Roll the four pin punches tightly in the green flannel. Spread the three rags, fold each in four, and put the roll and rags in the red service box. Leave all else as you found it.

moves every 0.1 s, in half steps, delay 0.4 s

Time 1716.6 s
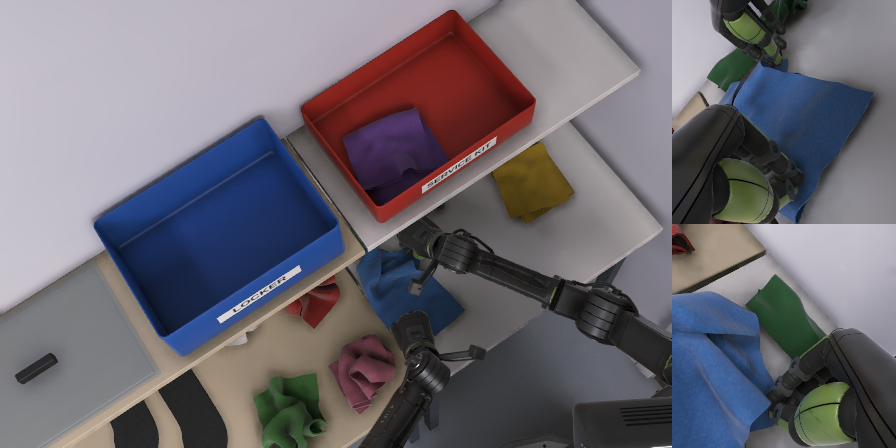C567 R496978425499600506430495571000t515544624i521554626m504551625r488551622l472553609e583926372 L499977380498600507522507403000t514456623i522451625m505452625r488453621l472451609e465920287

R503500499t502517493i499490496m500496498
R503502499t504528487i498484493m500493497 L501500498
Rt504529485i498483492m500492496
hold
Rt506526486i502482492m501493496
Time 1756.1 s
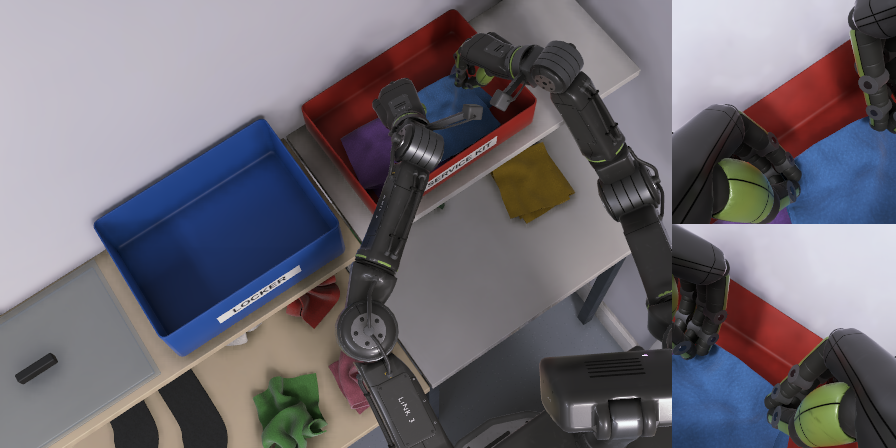C567 R521869466470595504436476573000t514541624i522549625m504552625r487551621l472553609e591886416 L499871455509595529538524411000t515457624i521447625m504450625r487449622l473447610e478846347

R494500503 L496500503
R495500504 L497500501
hold
Rt500503499 Li503518492
hold
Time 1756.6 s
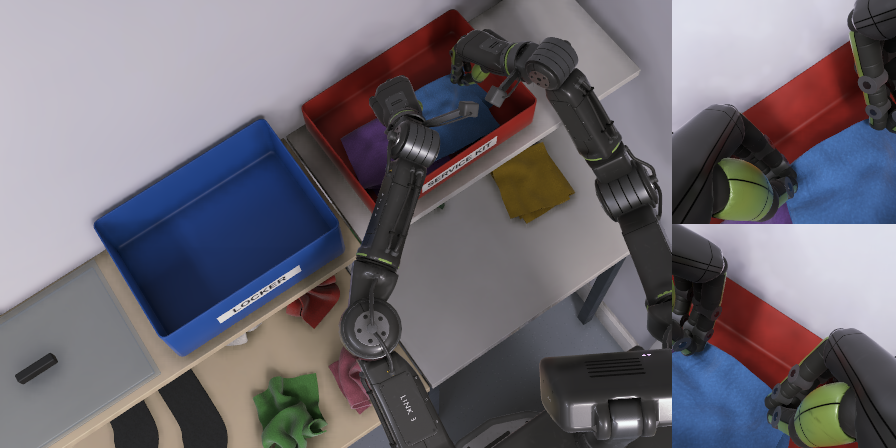C567 R519871469470595504436476573000t514541624i522550625m504552625r487551621l472553609e590885416 L498872457509595529538524411000t514454623i516445626m504452625r487453622l473451610e480847348

Rt500503498
hold
Rt501504498
R499498497 L499498497
R497500498 L498498499
R495500502 L498500499
R495502504 L497500498
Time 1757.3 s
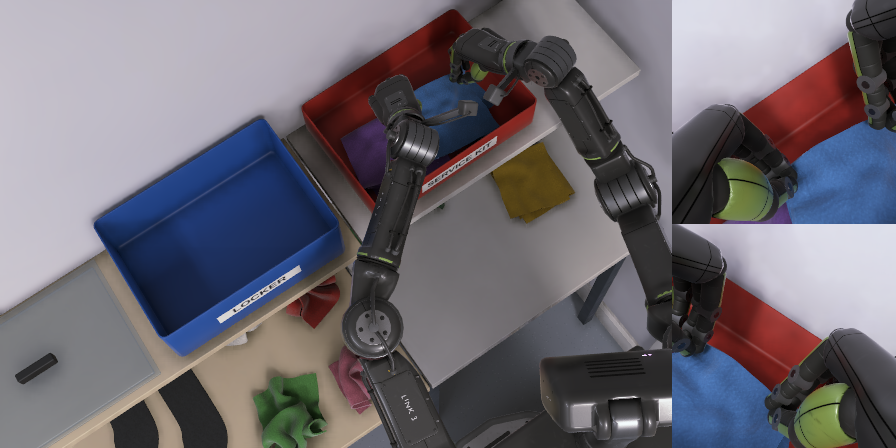C567 R519871470470595505436476573000t513540624i522549625m504552625r487551621l472553609e590885416 L497872457509595529538524411000t514453623i517446625m504452625r487453622l473451610e480848348

R495502504499500502500 L496502500
R494504503 L497502501
R494504503t501508498i500496498m500499499r500496500l500497500 L498500499
R495504504t503520493i499490496m500496498l500496500 L498500499
R495502504t505530486i498484492m501494496 L497502501
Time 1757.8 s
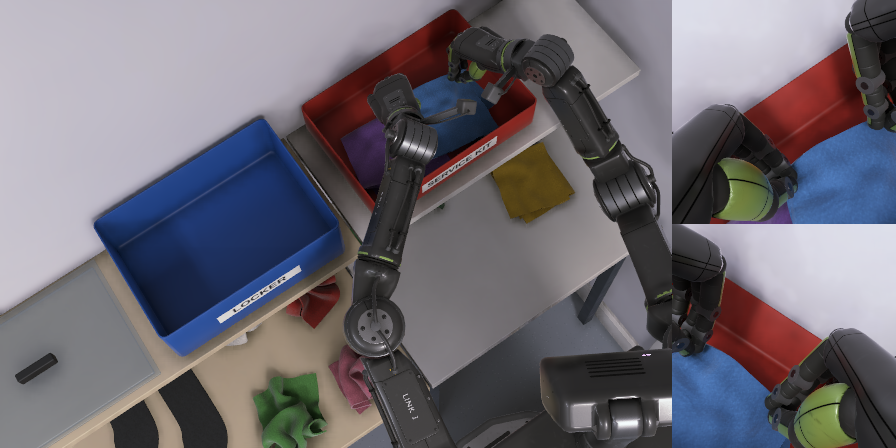C567 R518872471469595504436476573000t514540624i522549625m504552625r487551621l472553609e589885416 L497872458509595529538524411000t514453623i517446625m504452625r487453622l473451610e481848349

R495502504t505530485i497485492m501494496 L497502501
R495504504t505525487i498489494m500494497r500504500l500501500 L496500500
R494506503t505515493i500493496m500496498r500504500l500504500 L497500498
R495506502t504506497i502497499m500498499 L497502498
R495504502t505512495i502490496m501496498r500497500l500498500 L497504501502502501500
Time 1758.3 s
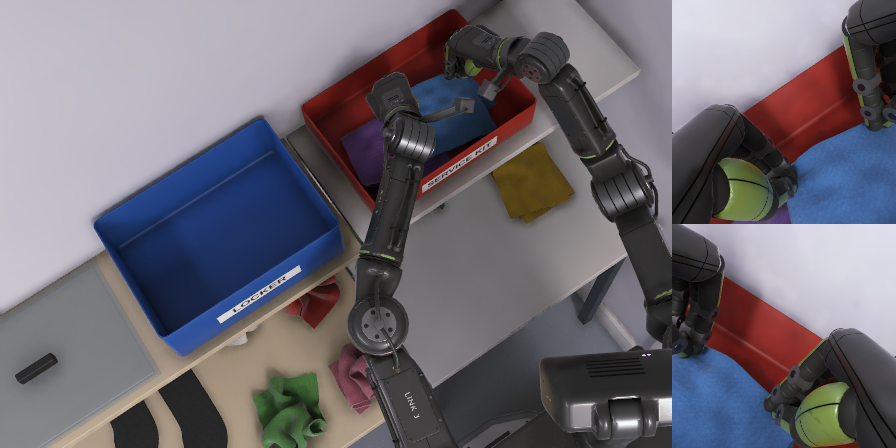C567 R517873473469595504436476573000t512546622i521548625m504552625r487547621l472549609e588885416 L496873460509595529538524411000t514453623i517446625m504452625r487453622l473451610e483849350

R495504504502500501500t505522489i498484493m501493497 L497502501
R495504504t505524487i497483492m501492496 L498502499
R496506503 L498502499
R496504500502500501500i499485493 L497502498502500501500
R497502501t507522489 L497500496
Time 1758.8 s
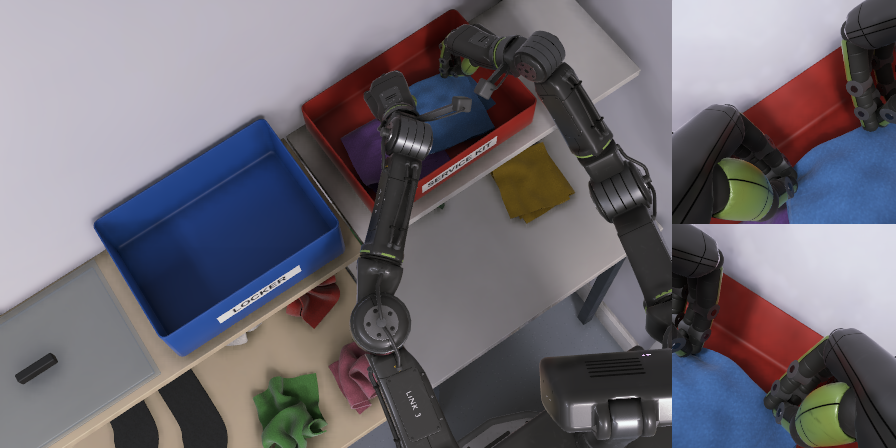C567 R515876475469595504436476573000t512547622i523548625m504554625r487549621l472551609e587885416 L495874461509595530538525411000t514453623i517446625m504452625r487453622l473451610e484850350

Ri499485493
Rt508523489 L498498495
Rm500490495
hold
L500498496
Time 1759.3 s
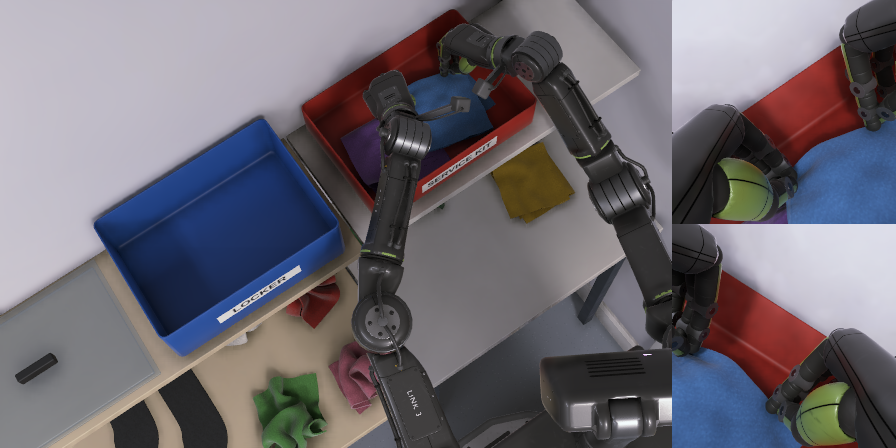C567 R514877477468595505436475572000t511549621i520546624m504555626r487547621l473549609e587885415 L495875462509595530537525411000t514453623i517446625m504452625r487453622l473451610e484851351

hold
hold
Rm502491496
hold
hold
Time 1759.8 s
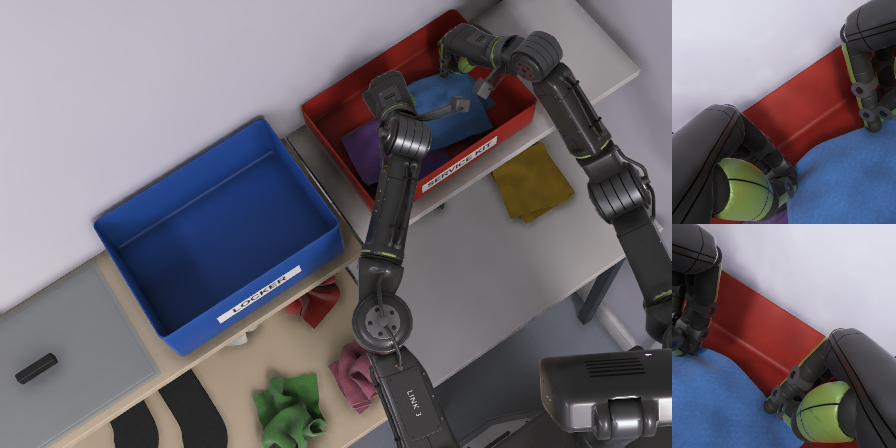C567 R514877477468595505436475572000t512550621i522545624m503555625r487547621l473549609e587885416 L495875462509595530537525411000t514453623i517446625m504452625r487453622l473451610e484851351

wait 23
R497488496t506521488 L498490495503498499500t505476487
R497476496502500501500t505512494i498494497m500495497r500505501l499504501 L497480496t503485493i503512495m500502498r500496500l499496500
R498462495504500500500t504493501i499508501m500503499r500508500l499510501 L498468495503500502500t502503499i504499498m500492499r500489500l499489500
R503456490504500500500t503480503i500516502m500509500r499519502l499516500 L503460490t501516502i502491500m500481503r500485501l500484500
R508454486t504479503i501516502m500508500r500515501 L506458485502500501500t500518502i501490500m500486501r500490500l500488500
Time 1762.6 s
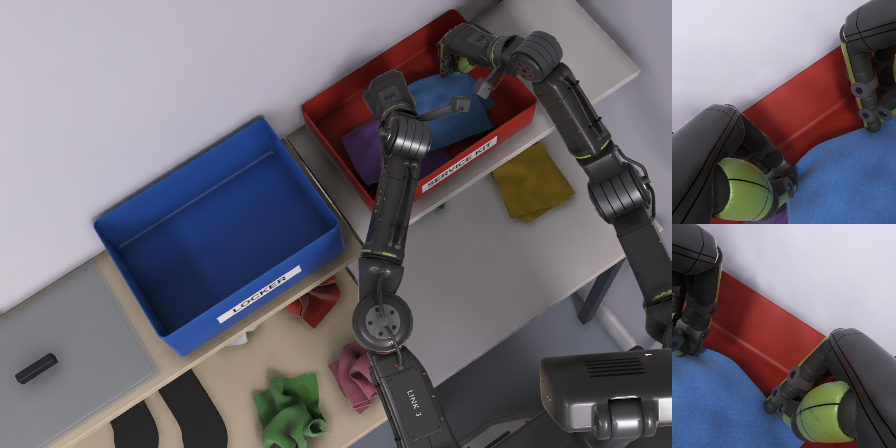C567 R514877477468595505436475572000t512550621i522545624m504555626r487547621l473549609e587885416 L495875462509595530537525411000t514453623i517446625m504452625r487453622l473451610e484851351

R511454481502500501500i500514502m500506500r500509500l500506499 L508458482502498501500m500490501r500491500l500493500
R513454477i500507500r501502499l501505500 L508460477l500496500
R514458476502500501500l501503500 L512460475502500501500e495474488
R516462472 L513464473
R518466469498500499500 L513466468
